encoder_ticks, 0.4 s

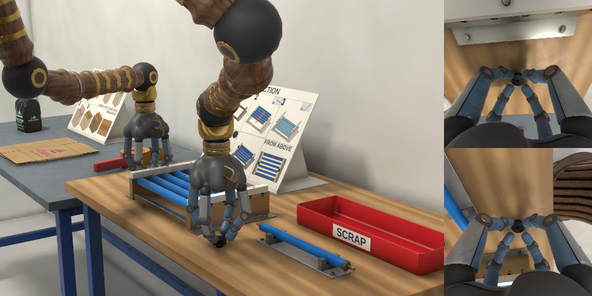R joints 48 52 -126 97 44 -67 -50, 484 -128 35, 0 0 -100, -52 85 0, 33, tips 0 -27 178, 26 0 177, 0 26 178, -26 0 178. L joints 22 11 0 78 0 -89 20, 590 438 33, 0 0 -100, -76 -65 0, 32, tips 0 26 178, 25 -1 178, 0 -26 178, -26 -1 178. Torso joints 668. Base. Camera -309 -1430 582, 51 83 -23, 85 -53 -2
2592,2645,619,3155,2546,1281,1479,33,0,-27,178,26,0,177,0,26,178,-26,0,178,2293,2179,2045,2932,2051,1038,2271,32,0,26,178,25,-1,178,0,-26,178,-26,-1,178,668,0,0,2048

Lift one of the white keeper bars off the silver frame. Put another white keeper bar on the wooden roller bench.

2644,2634,697,3271,2545,1139,1705,45,0,-33,179,32,0,178,0,32,179,-32,0,179,2311,2176,2017,3052,2056,916,2001,45,0,32,179,32,-1,179,0,-31,178,-32,0,179,668,0,0,2048
